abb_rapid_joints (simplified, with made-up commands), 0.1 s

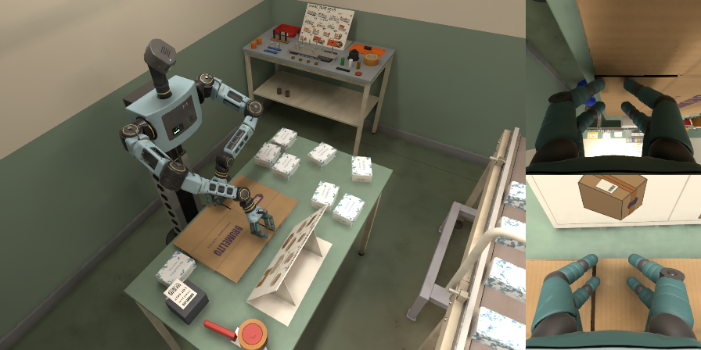R joints 83 15 -126 66 -127 39 -7, 640 -115 38, 58 -2 -81, 0 -100 2, 40, tips 19 -28 131, 19 28 131, -19 28 130, -19 -28 131. L joints 64 22 -107 105 -124 37 93, 319 -100 39, 1 -58 -82, 100 0 1, 24, tips 18 21 131, 19 -19 130, -19 -20 131, -19 19 131. Torso joints 807. Base. Camera 1190 -834 1338, -42 56 -72, 83 55 -6
T_ROB_R: MoveAbsJ [82.7,14.6,-125.6,65.8,-126.5,39.3,-6.9], v10, fine, tool0;
T_ROB_R: g_MoveTo 39.8;
T_ROB_R: Set_thumb [18.6,-28.2,131.1];
T_ROB_R: Set_index [18.6,27.8,131.2];
T_ROB_R: Set_middle [-18.6,27.8,130.2];
T_ROB_R: Set_ring [-18.6,-28.0,131.4];
T_ROB_L: MoveAbsJ [64.5,21.7,-107.1,105.0,-123.8,37.3,93.2], v10, fine, tool0;
T_ROB_L: g_MoveTo 23.6;
T_ROB_L: Set_thumb [18.1,21.0,131.0];
T_ROB_L: Set_index [18.6,-18.8,130.3];
T_ROB_L: Set_middle [-18.6,-19.8,131.2];
T_ROB_L: Set_ring [-18.6,19.5,131.1];
Set_torso [806.9];
Set_base [0.0,0.0,0.0];

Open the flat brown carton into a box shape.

T_ROB_R: MoveAbsJ [83.1,15.5,-125.3,67.1,-126.7,39.1,-6.5], v60, fine, tool0;
T_ROB_R: g_MoveTo 39.5;
T_ROB_R: Set_thumb [18.6,-28.1,131.5];
T_ROB_R: Set_index [18.6,27.6,131.4];
T_ROB_R: Set_middle [-18.6,28.8,133.1];
T_ROB_R: Set_ring [-18.6,-28.4,131.4];
T_ROB_L: MoveAbsJ [64.7,21.7,-106.9,105.0,-122.4,37.7,92.4], v40, fine, tool0;
T_ROB_L: g_MoveTo 23.9;
T_ROB_L: Set_thumb [19.1,18.4,131.8];
T_ROB_L: Set_index [18.6,-22.4,132.4];
T_ROB_L: Set_middle [-18.6,-20.1,131.3];
T_ROB_L: Set_ring [-18.6,19.8,131.2];
Set_torso [804.6];
Set_base [-0.1,0.1,0.0];
